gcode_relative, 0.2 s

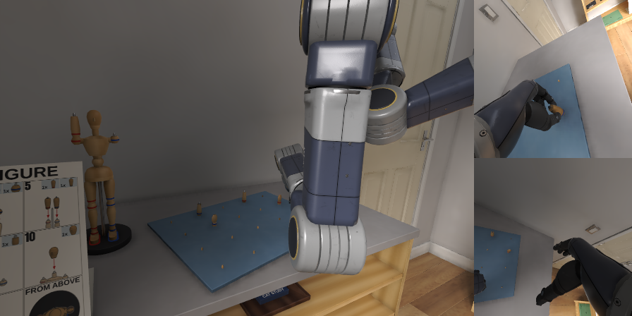R 507 -64 369, 0 0 -100, 100 0 0, 96, tips 15 -12 123, 21 106 124, 4 106 125, -13 107 122, -28 104 102. L 415 66 47, 0 0 -100, -73 69 -1, 4, tips 15 -34 124, 16 -62 125, 7 -44 66, -9 -40 58, -21 -41 53. Base. Camera -250 414 394, 95 -20 -22, -19 -98 4

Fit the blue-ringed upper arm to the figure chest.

T2 G91 G1 X0.0 Y0.0 Z0.0 A0.0 B0.0 C0.0 S0.0
T2 M100 (middle) 0.0 -0.1 -1.4
T2 M100 (little) -0.2 -0.6 -1.2
